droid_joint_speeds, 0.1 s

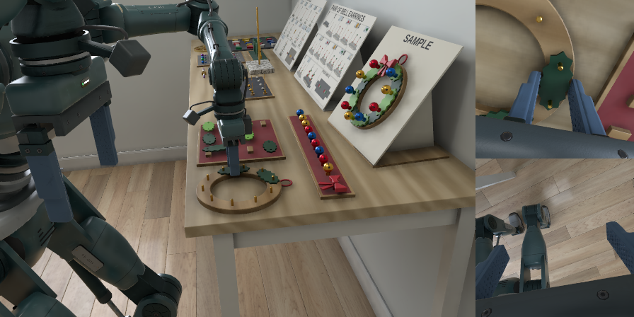R joints 114 79 -87 136 -67 105 -120, 281 -289 1044, 0 0 -100, 0 -100 0, 110. L joints 87 47 -106 120 78 -74 -91, 370 171 825, 0 -1 -100, -26 97 -1, 33. Torso joints 360. Base. Camera 503 -670 1253, -13 89 -43, 99 11 -7

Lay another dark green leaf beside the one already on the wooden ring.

[0.00, 0.00, 0.00, 0.00, 0.00, 0.00, 0.00, 0.00, 0.00, 0.00, 0.00, 0.00, 0.00, 0.00, 0.00, 0.61, 0.000, 0.000, 0.000, 0.00]
